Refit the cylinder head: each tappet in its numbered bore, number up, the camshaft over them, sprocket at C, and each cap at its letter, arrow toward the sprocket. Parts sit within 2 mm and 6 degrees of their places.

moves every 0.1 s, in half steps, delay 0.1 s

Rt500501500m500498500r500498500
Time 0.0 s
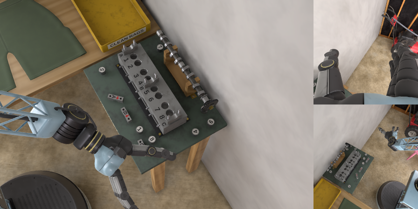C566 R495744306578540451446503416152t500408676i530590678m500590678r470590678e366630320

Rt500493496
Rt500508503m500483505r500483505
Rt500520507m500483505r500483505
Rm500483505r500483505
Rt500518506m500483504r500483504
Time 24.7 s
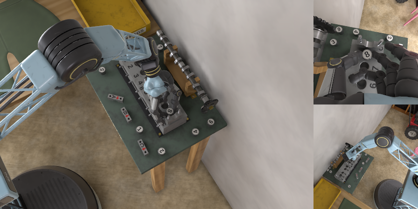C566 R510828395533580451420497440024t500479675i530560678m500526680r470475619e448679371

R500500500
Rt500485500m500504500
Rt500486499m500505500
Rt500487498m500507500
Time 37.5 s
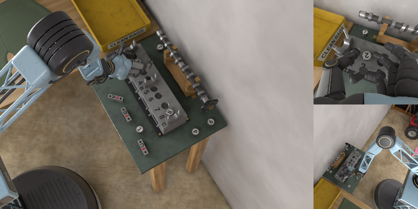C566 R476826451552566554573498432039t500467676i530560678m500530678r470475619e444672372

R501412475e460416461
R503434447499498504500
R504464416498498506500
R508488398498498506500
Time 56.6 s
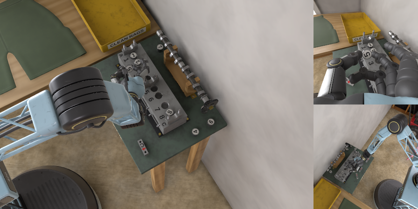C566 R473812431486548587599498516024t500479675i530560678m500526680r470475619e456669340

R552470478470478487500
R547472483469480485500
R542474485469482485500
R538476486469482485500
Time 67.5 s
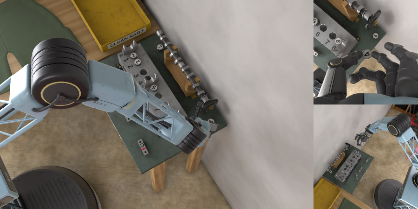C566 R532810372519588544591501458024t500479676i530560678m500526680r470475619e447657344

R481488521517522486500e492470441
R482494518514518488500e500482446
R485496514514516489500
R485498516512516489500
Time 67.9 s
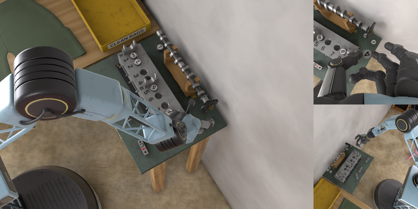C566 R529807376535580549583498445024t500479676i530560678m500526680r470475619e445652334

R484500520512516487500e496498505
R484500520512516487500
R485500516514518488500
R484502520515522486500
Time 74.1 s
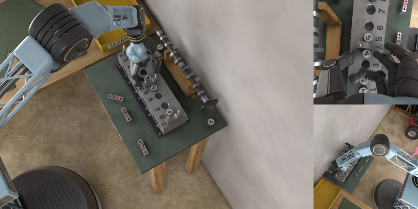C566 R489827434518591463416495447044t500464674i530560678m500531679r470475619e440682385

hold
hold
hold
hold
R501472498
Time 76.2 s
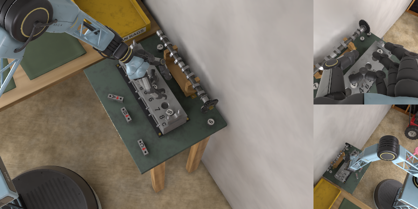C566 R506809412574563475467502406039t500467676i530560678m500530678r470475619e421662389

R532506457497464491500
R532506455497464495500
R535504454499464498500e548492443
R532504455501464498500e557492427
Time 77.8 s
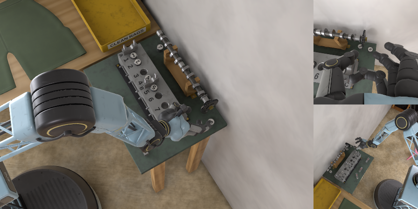C566 R532813380560563549562502421039t500467676i530560678m500530678r470475619e454661326

R531508467501472504500e524534390
R528518471501476504500
R526524476501478504500e523546423
R523538478501482504500e525552451
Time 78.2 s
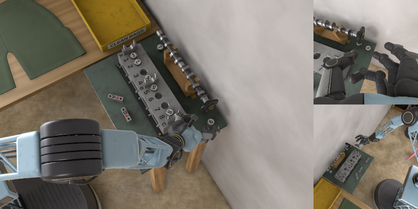C566 R538816373546566560577505436039t500467676i530560678m500530678r470475619e459669301

R515570486499488502500
R512592508500494500500
R524588532500498500500
R530566545
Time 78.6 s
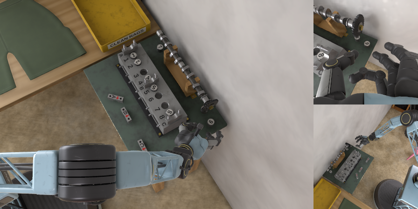C566 R541828372540567563581506442039t500467676i530560678m500530678r470475619e465681299

R527546542
R519528529
R509512513
hold
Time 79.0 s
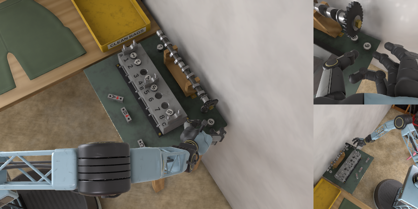C566 R547840380540567563582506442039t500467676i530560678m500530678r470475619e470693305

hold
hold
R511510514
R520522525
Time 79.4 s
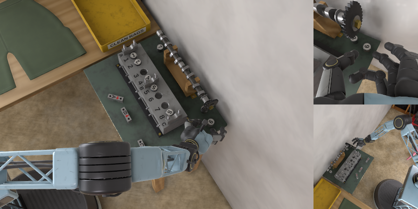C566 R547840380540567563581506442039t500467676i530560678m500530678r470475619e471694305

R522528530
R519526527
R516524524
R515520519
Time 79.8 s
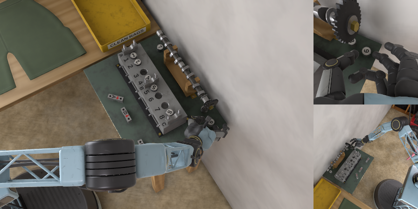C566 R551845385540567563582506442039t500467676i530560678m500530678r470475619e473700308

R509512513
hold
hold
hold
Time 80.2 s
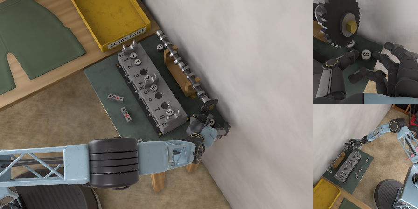C566 R553847388540567563581506442039t500467676i530560678m500530678r470475619e474703310

Rt500510500m500490500
hold
Rm500492500
Rm500494499
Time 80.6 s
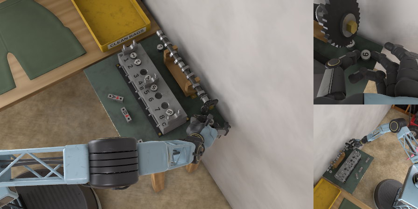C566 R553847388540567563581506442027t500474676i530560678m500524679r470475619e474703310

Rt500507498m500491498
Rt500510497m500488497
Rt500512496m500486496
Rt500514496m500485496
Rt500515495m500484495
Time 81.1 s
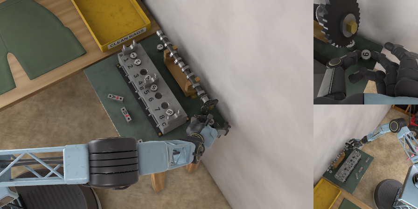C566 R553847388540567563581506442025t500476676i530560678m500524679r470475619e473703310

Rt500516495
hold
hold
R487482481
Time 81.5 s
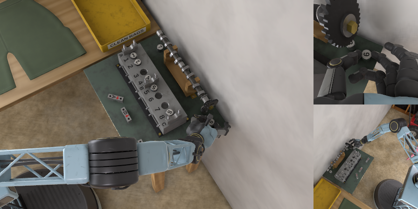C566 R553847388540567563581506442024t500478676i530560678m500525680r470475619e473703310

R474460461
R462436445
R459424442
R470408460
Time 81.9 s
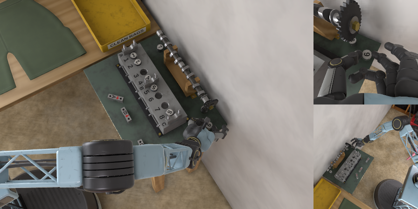C566 R547838379540567563581505442024t500479676i530560678m500526680r470475619e469689304

R487394481
R494386498
R492388506500496500500
R470408524500490500500
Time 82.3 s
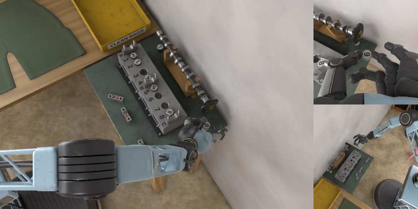C566 R544816376540567563581506442024t500479676i530560678m500526680r470475619e460671301

R446434542501484498500
R426466559501480498500
R417490567499476498500
R412502570499474498500
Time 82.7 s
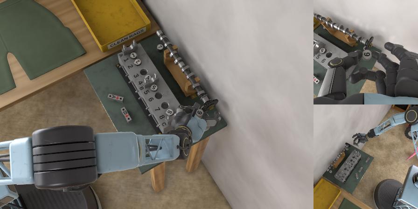C566 R534805383535566566586504450024t500479676i530560678m500526680r470475619e455662303

R412504570499474498500
R411504567499476498500
R413506568501476498500e499498523
R415516567501476498500e506510523
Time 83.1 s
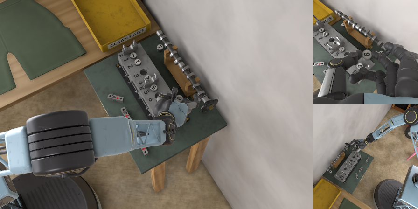C566 R513805400523566571595501468024t500479676i530560678m500526680r470475619e454660311

R423532561499476498500
R446558542499484498500
R470580524500492500500
R488576507
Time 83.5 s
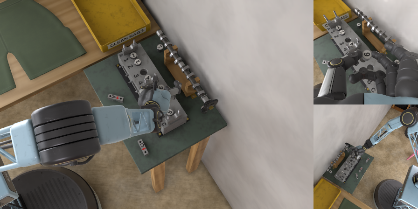C566 R499814411515566573598499481024t500479676i530560678m500526680r470475619e459668316

R498556499500498500500
R500526500
hold
R500500500
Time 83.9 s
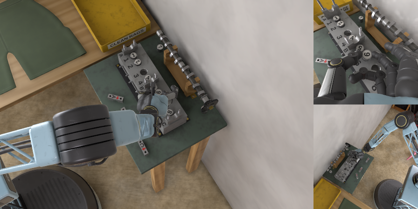C566 R498824412513566574598500482024t500479676i530560678m500526680r470475619e462674317

hold
hold
R500502500
R500506500
R500508500
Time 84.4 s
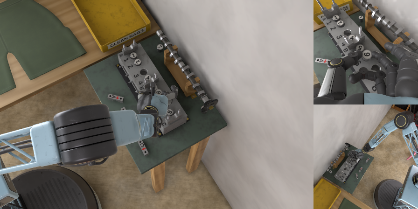C566 R498825411513566574598500482024t500479676i530560678m500526680r470475619e462674318

R500506500
R500504500
R498504499
R500504500
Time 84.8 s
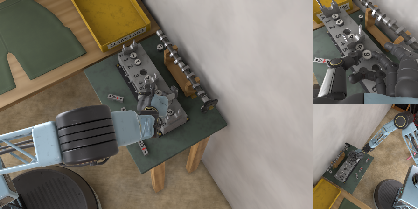C566 R499826411513566574598500482024t500479676i530560678m500526680r470475619e463676318

R500504500
R500506500
R500506500
hold
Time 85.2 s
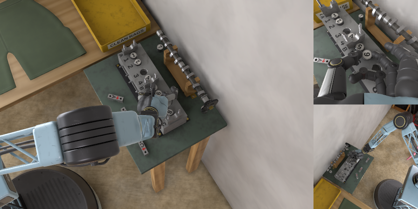C566 R498827412513566574598500482024t500479676i530560678m500526680r470475619e464677318

hold
hold
Rt500485499i500484500m500504500
Rt500487498i500485500m500505500
Rt500489497i500486500m500507500
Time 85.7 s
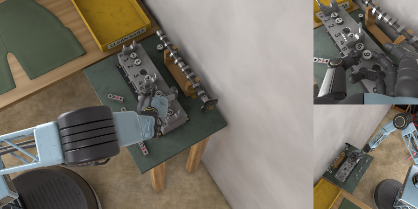C566 R499828412514566574598500482029t500475676i530553678m500527680r470475619e464677318

Rt500489499i500488501m500505500
Rt500497501i500489501m500501499
Rt500500502i500489500
Ri500488500m500498499
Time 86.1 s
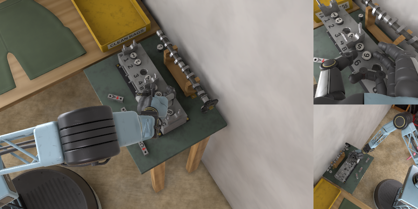C566 R499827411514566574598500482045t500464674i530540679m500532680r470475619e464677318

Rt500503501i500488499m500499499
hold
hold
hold
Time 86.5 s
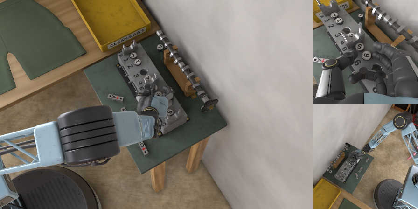C566 R499827411514566574598500482040t500467676i530526678m500530678r470475619e464677318

hold
R501472498i500499500
R506442495
R529426481502496501500e468442503
R554430466506492502500e473454507
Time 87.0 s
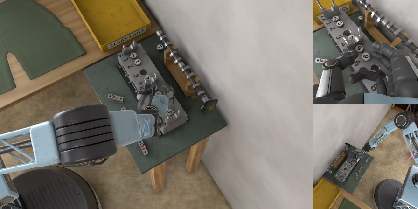C566 R499822411514566574598499482040t500467676i530525678m500530678r470475619e461672317

R579454453507488504500
R591476441507486504500
R594490436507484504500
R596492439508486502500
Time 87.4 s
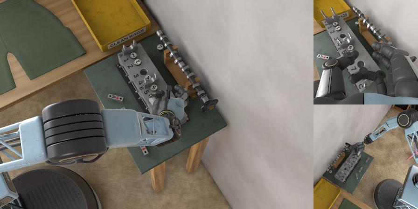C566 R516811400505563578600502491040t500467676i530525678m500530678r470475619e460670317

R593494440508486502500e530554484
R596492439508486502500e531560480
R596494437508486502500e533570481
R592500442508488502500e534580479
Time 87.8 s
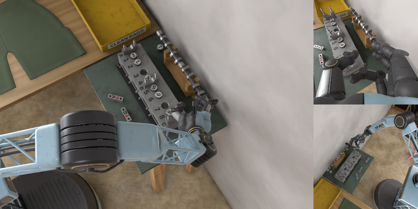C566 R535809387495559581600505503040t500467676i530525678m500530678r470475619e466682314

R579530451506490502500e537598482
R561562462504492501500e538612486
R535592481504496501500e531612493
R514606496e522600496
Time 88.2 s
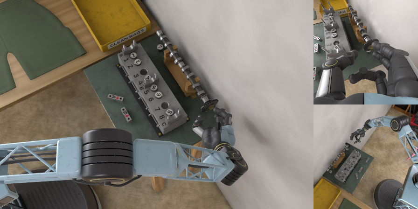C566 R550817378487556582599506511040t500467676i530525678m500530678r470475619e474704311

R501612502e517594499
R498608506e512588502
R496588526e506570514
R494562548e502548528
